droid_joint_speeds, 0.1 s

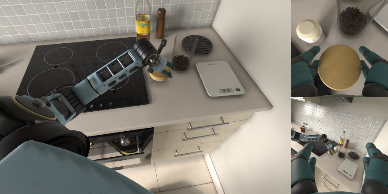R joints 30 38 9 111 -68 77 -139, 474 -182 1304, 29 95 -7, 94 -27 23, 112, tips 19 -66 131, 19 66 131, -19 66 131, -19 -66 131. L joints 22 38 -20 99 -151 72 -66, 599 305 960, 61 2 -79, 3 -100 0, 84, tips 19 50 131, 19 -50 131, -19 -55 131, -19 54 131. Torso joints 779. Camera 113 44 1470, 48 35 -80, 59 -81 0

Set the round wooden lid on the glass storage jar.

[0.00, 0.00, 0.00, 0.00, 0.00, 0.00, 0.00, 0.00, 0.000, 0.000, 0.000, 0.000, 0.000, 0.000, 0.000, 0.000, 0.000, 0.000, 0.000, 0.000, 0.43, 0.09, 0.06, 0.10, 0.39, 0.43, -0.25, 0.25, 0.000, 0.000, 0.000, 0.000, 0.000, 0.000, 0.000, 0.000, 0.000, 0.000, 0.000, 0.000, 0.000]
